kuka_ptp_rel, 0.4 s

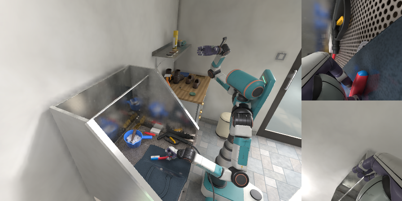R joints 104 43 -27 117 -99 67 -46, 369 -61 1549, 6 99 14, 100 -5 -7, 93, tips 15 -10 122, 21 103 119, 4 105 123, -13 105 119, -28 101 98. L joints -11 35 26 115 61 -60 -80, 455 420 842, 57 34 -75, -52 86 0, 0, tips 15 -39 122, 16 -59 122, 6 -35 84, -8 -30 74, -17 -31 66. Torso joints 383. Camera 249 1097 1802, 38 -75 -54, -90 -44 -1

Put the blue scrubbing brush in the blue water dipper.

L: PTP_REL {A1 0.10, A2 0.21, A3 0.11, A4 0.24, A5 0.03, A6 -0.26, A7 0.35}
L: SET_thumb({thumb_x 0.0, thumb_y -2.5, thumb_z -0.2})
L: SET_middle({middle_x 0.9, middle_y 1.2, middle_z -2.6})
L: SET_ring({ring_x 0.3, ring_y 1.4, ring_z -4.2})
L: SET_little({little_x -0.3, little_y 1.8, little_z -5.4})
